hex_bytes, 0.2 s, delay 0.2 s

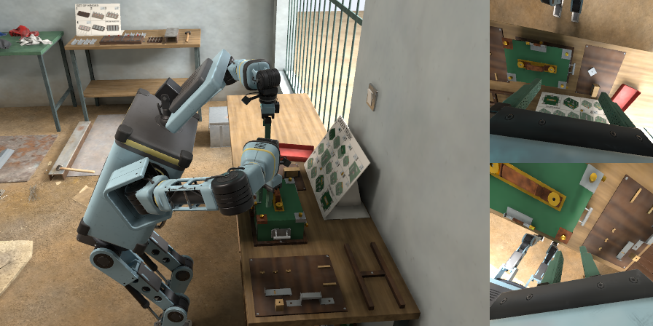R 68 889 1195, -1 100 0, 70 1 -72, 32. L 85 755 1477, 0 100 0, -2 0 100, 110. Base. Camera 1089, 0 52 85, 100 0 0

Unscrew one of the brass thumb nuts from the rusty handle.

8B978C85580980AC75B4C800800800800800800000800800800
